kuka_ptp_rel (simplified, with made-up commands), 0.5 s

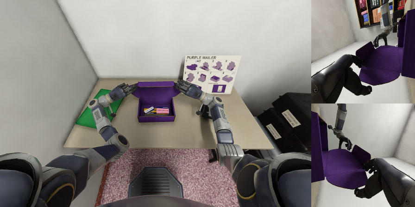R joints 37 36 -34 52 126 -79 -151, 613 -158 986, 78 60 -15, -39 66 64, 68, tips 15 7 124, 21 90 126, 4 91 125, -12 88 121, -27 89 109. L joints -6 35 50 59 79 -100 -146, 603 155 986, 81 -56 -15, 36 68 -64, 69, tips 15 -5 124, 24 -90 126, 6 -89 125, -10 -40 66, -21 -39 59. Torso joints 605. Base. Head 0 52. Camera 109 0 1459, 61 0 -79, 0 -100 0

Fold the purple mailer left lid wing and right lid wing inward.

R: PTP_REL {A1 4.82, A2 -10.86, A3 -2.54, A4 16.38, A5 -4.31, A6 16.06, A7 9.35}
R: GRIP(59.4)
R: SET_thumb({thumb_x 0.1, thumb_y 3.3, thumb_z 0.0})
R: SET_index({index_x 0.4, index_y -2.4, index_z 0.0})
R: SET_middle({middle_x -0.1, middle_y -2.6, middle_z 0.0})
R: SET_ring({ring_x -0.4, ring_y -4.4, ring_z 0.0})
R: SET_little({little_x -0.7, little_y -4.0, little_z -0.2})
L: PTP_REL {A1 -14.18, A2 -9.30, A3 6.57, A4 14.74, A5 5.63, A6 15.63, A7 9.24}
L: GRIP(53.7)
L: SET_thumb({thumb_x 0.9, thumb_y -8.7, thumb_z -0.1})
L: SET_index({index_x -0.2, index_y 4.0, index_z 0.0})
L: SET_middle({middle_x -0.1, middle_y 4.9, middle_z -1.0})
L: SET_ring({ring_x 0.0, ring_y 0.0, ring_z -1.6})
